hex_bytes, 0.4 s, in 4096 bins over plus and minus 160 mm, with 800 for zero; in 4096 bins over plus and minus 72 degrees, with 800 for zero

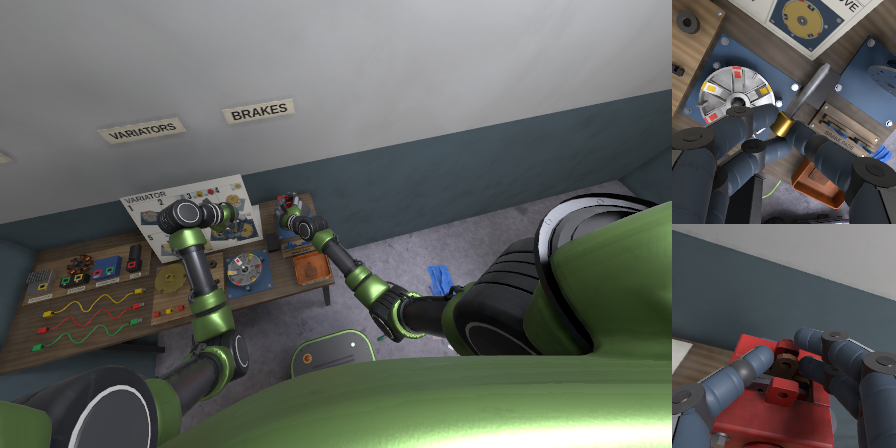R -189 753 543, -25 31 92, 86 -35 36, 15, tips 0 -16 145, 12 16 146, -12 17 147. L -334 710 380, -4 99 13, 72 -7 69, 0, tips 0 9 145, 12 -12 148, -12 -1 144. Base. Camera 952, 0 87 50, 100 0 0

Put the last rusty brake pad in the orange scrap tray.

7FA7FF801800800800FFF80081A7E48007ED7EE8007CA7E6800800800800800800FFF800800800800800800800800800800800800
